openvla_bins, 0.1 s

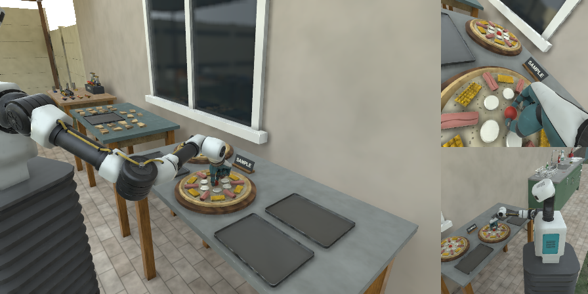R -22 144 1120, -12 91 40, 37 -33 87, 14, tips 15 26 125, 15 66 126, 7 44 69, -10 41 61, -22 41 55. Base. Camera 585, 0 -93 -36

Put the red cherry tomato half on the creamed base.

127 129 129 128 128 128 1 128 128 128 128 128 128 128 128 128 128 128 128 128 128 128 128 128 128
